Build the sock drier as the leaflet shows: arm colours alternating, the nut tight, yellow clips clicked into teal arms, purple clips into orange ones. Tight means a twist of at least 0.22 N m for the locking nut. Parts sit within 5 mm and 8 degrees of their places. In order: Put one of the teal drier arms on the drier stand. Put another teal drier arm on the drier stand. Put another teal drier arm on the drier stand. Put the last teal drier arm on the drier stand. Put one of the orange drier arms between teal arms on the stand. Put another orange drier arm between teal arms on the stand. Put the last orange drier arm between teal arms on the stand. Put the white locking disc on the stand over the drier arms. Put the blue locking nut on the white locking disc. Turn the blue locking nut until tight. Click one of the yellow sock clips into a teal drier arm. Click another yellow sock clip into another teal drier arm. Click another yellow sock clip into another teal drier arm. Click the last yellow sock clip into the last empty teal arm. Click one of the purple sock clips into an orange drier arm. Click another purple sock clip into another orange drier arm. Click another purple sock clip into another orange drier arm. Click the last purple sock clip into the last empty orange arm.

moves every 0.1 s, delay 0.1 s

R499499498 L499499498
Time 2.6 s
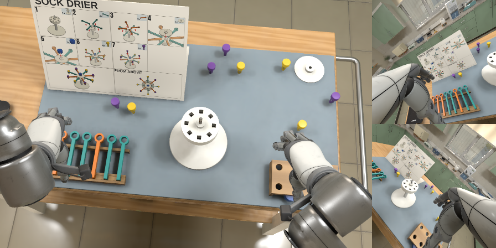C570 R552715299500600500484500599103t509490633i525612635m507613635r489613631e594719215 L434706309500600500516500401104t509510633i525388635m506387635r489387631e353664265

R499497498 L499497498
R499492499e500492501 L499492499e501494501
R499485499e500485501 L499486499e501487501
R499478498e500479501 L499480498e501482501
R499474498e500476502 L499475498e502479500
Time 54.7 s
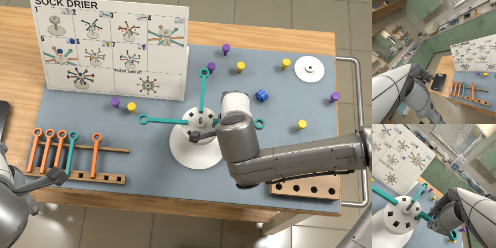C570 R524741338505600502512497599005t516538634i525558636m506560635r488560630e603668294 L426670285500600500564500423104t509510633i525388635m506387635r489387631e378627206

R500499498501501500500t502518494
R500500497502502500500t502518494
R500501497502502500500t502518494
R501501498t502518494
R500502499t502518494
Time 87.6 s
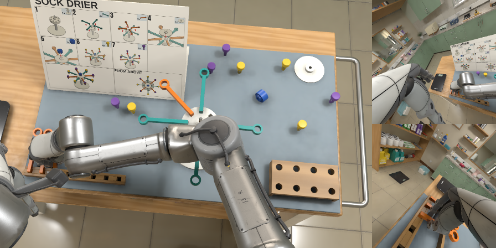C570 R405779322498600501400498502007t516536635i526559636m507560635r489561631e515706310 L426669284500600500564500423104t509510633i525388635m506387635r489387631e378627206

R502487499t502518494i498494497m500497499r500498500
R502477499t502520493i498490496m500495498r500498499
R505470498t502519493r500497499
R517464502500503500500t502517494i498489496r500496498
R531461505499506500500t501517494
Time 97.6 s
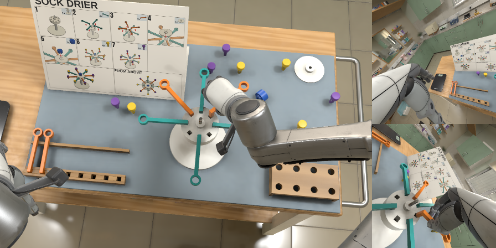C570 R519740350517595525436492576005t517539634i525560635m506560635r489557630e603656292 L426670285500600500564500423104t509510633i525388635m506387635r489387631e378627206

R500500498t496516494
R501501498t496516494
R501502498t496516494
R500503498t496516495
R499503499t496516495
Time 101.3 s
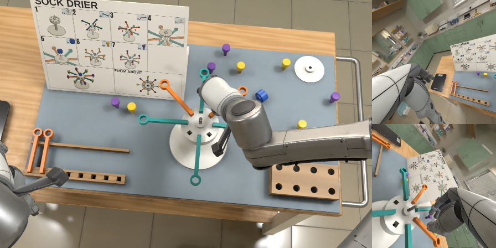C570 R515735349517595527434491575017t516534635i525567636m507567635r489568631e603656293 L426669285500600500564500423104t509510633i525388635m506387635r489387631e378627206

R447491487496490502500
R442500487496489502500e471533527
R441507487496489502500e464534528
R442510486496489502500e462532525
R442513485496489502500
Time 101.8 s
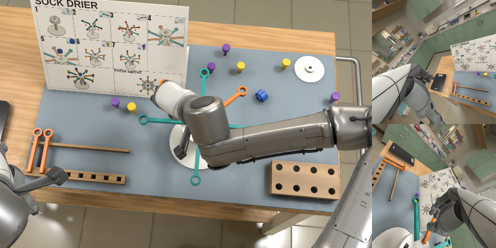C570 R486734342510597522422494562017t516534635i525567636m507567635r489568631e590668304 L426670285500600500564500423104t509510633i525388635m506387635r489387631e378627206

R443515485497489502500
R443516486496489502500
R444517487496489502500
R444518487496489502500
R444518487496490502500e450520509
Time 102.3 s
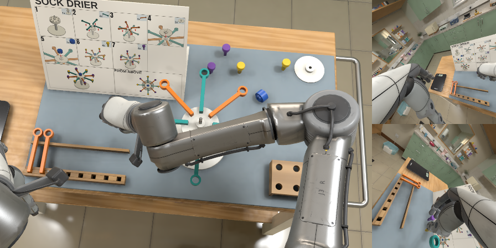C570 R455744335504599515411497545017t516534635i525567636m507567635r489568631e567685314 L426670285500600500564500423104t509510633i525388635m506387635r489387631e378627206

R444518487496490502500
R444519487496489502500
R445520487496489501500
R445521488496490501500
R445522488496490501500
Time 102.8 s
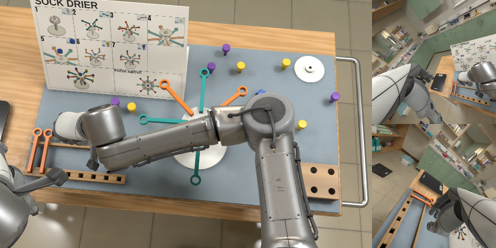C570 R424754328501600507404499526017t516534635i525567636m507567635r489568631e540694317 L426670285500600500564500423104t509510633i525388635m506387635r489387631e378627206

R447523488497491501500
R452524489497492501500
R460525490497493501500e453506487
R475522494499495501500e468508488
R489517498e482509491
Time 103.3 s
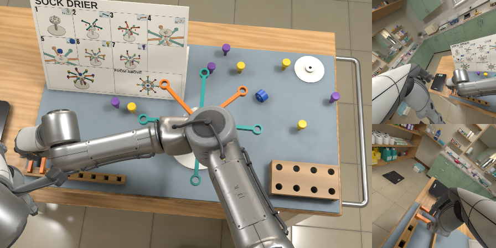C570 R399768322500600500401500511017t516534635i525567636m507567635r489568631e512699312 L425670285500600500564500423104t509510633i525388635m506387635r489387631e378627206

R498511500e492507495
R501503500e496503498
Re496502499
R501499499500500500500
hold
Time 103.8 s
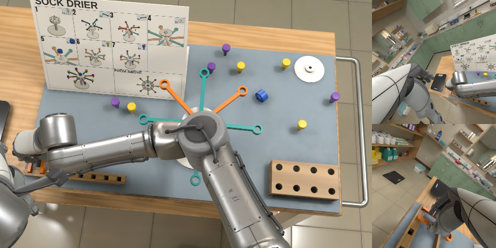C570 R397772322500600500400500510017t516534635i525567636m507567635r489568631e508701310 L426669285500600500564500423104t509510633i525388635m506387635r489387631e378627206

hold
R501506500500498500500
R501514501500496500500
R500517501
R500514500500499500500
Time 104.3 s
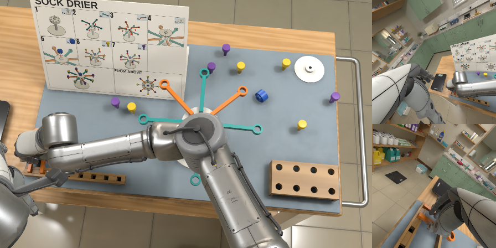C570 R397776323500600500400500506017t516534635i525567636m507567635r489568631e507702309 L425670285500600500564500423104t509510633i525388635m506387635r489387631e378627206

R501508499
hold
hold
R500503498t501505500i500496500m500497500r500497500
R499505498t501506500i500494500m500495500r500495500
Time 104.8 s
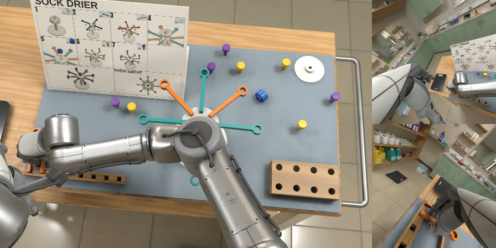C570 R397779323500600500400500506016t516534635i525567636m507566635r489568631e506704308 L426669285500600500564500423104t509510633i525388635m506387635r489387631e378627206

Rt501506500
Rt501506500i500494500m500496501r500495500
Rt500501499i500494499m500501500r500495500
R502504498i500495500r500499500
R503497498t501510497i499496498m500499499r500499499
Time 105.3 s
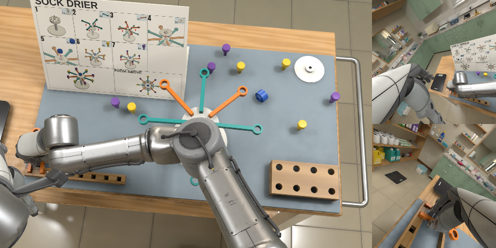C570 R396779323499600500400499506007t516537635i525560636m506562635r488561632e506704308 L425669284500600500564500423104t509510633i525388635m506387635r489387631e378627206

R502488498t502518495i499494498m500497500r500498499
R501478499t503523493i498491496m500495499
R503472498t502520493i498489495m500495498
R510465499500504500500t502518494i498488495r500497499
R518460499500510500500t502518494r500496499
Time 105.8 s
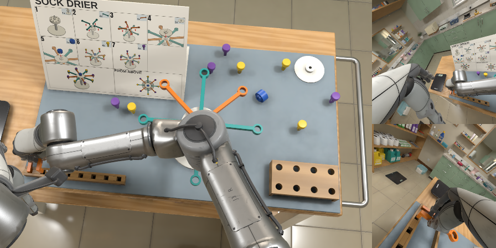C570 R397770323500600500400500507005t517541635i525561636m507562635r488562632e508701310 L425670285500600500564500423104t509510633i525388635m506387635r489387631e378627206

R532461500500518500500t502518494
R545463500500524500500t502518494
R553469500499528499500t502519493
R557474500499531499500t502519493
R559479500500533499500t502519493e541497502
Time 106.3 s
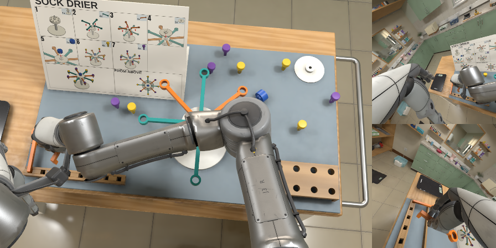C570 R418751324499600500411499545005t517540635i526561636m507562635r488561632e529697316 L426669285500600500564500423104t509510633i525388635m506387635r489387631e378627206

R559482500500533499500t502518494
R560484500500533499500t502518494
R561486500500534498500t502518494
R561487500499534498500t502518494
R561489499499534498500t502518494e527494497
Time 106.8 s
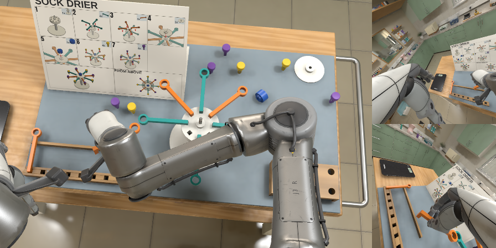C570 R451742325499600500453499588005t517540635i526561636m507562635r488561632e551696315 L426670285500600500564500423104t509510633i525388635m506387635r489387631e378627206

R561489499500534498500t502518494e526492497
R561489500500534498500t502518494m499495498r501496498
R562490500500534498500t502518494e526488495
R562490500500534498500t502518494e526469498
R562491500500535498500t502519493r500498499e526454499
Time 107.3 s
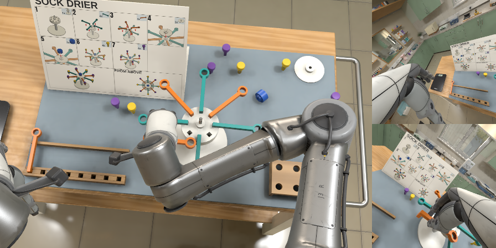C570 R483737325498600501514500599005t517540635i526561636m506561635r489560631e567692312 L426669285500600500564500423104t509510633i525388635m506387635r489387631e378627206

R561493500499535498500t502519493e528459495
R557495500499532498500t502519493e526473491
R551499500499528498500t502518493e525483489
R538505500499521498500t502518493i497488495e516492492
R525510500500514499500t502518493e509497495
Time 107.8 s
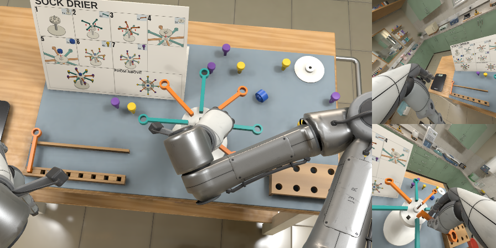C570 R513735326499600500565500576005t517540635i526561636m506561635r489560631e583673308 L426669285500600500564500423104t509510633i525388635m506387635r489387631e378627206

R512515499500507499500t502518494e503506498
R504514499t502518494
R500509498t502518494
R500503498t502518494
Rt502518494r500499500
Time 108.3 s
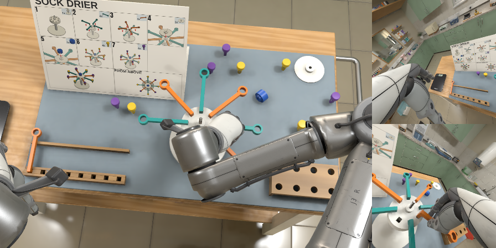C570 R517741326500600500571500570005t517540635i525561636m506561635r489560631e586675306 L425670285500600500564500423104t509510633i525388635m506387635r489387631e378627206

Rt502518494
Rt502518494
Rt502518494r500498499
Rt502518494
R500498498500501500500t501518494
Rt501518494
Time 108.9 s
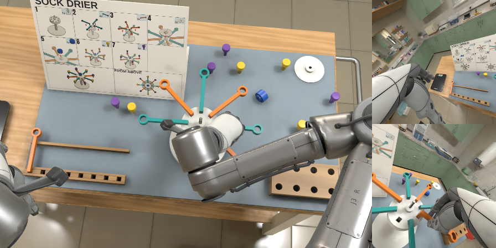C570 R518741326500600500571500570005t517540635i525561636m506561635r489560631e586675306 L426670285500600500564500423104t509510633i525388635m506387635r489387631e378627206

Rt501518494m500495497
Rt501518494r500499500
Rt501518494
R499498498498502498500t501519494
R498498498496505496500t501518494e489500507
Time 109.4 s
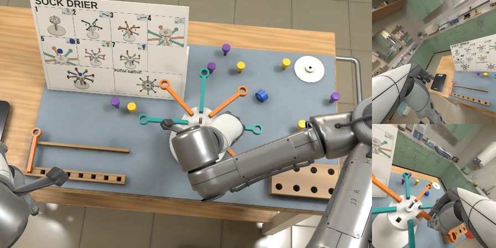C570 R518741326501600500572500569005t517540635i525561635m506561634r489560631e586675307 L426670285500600500564500423104t509510633i525388635m506387635r489387631e378627206

R498498499497504497500t501518494r500498499e488494507
Rt501518493
R500499498t501518493
R501500498t501518493r500499500
R501501498t501518494
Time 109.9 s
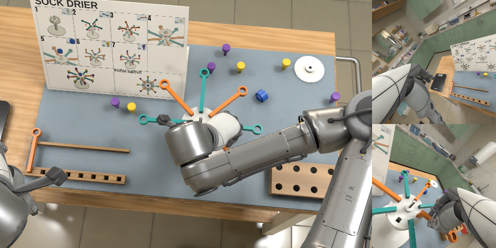C570 R517741326504600496575500566005t517540635i525561635m506561634r489560631e583673308 L425670285500600500564500423104t509510633i525388635m506387635r489387631e378627206

R500502499t501518494
R499503499t501518494i499489496r500498499
R499503499t501519494
R500502498t501519494
Rt501519494r500499500
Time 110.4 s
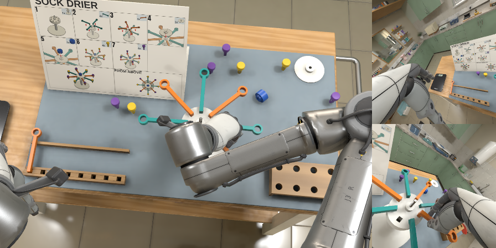C570 R517743326504600496575500566005t517540635i526561636m506561634r489560631e582674309 L426670285500600500564500423104t509510633i525388635m506387635r489387631e378627206

Rt501518494
Rt501518493i497489496
Rt501518494r500498499
R500502499499501500500t501518494
R500505499t501518494
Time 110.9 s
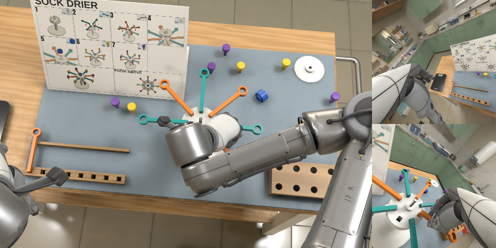C570 R517743326504600496575500566005t517540635i525561636m506561634r489560631e582675309 L426670285500600500564500423104t509510633i525388635m506387635r489387631e378627206

R500507498t501518494
R500506498t501518494r500499500
R500503498t501518494
Rt501518494
Rt501518494r500498499
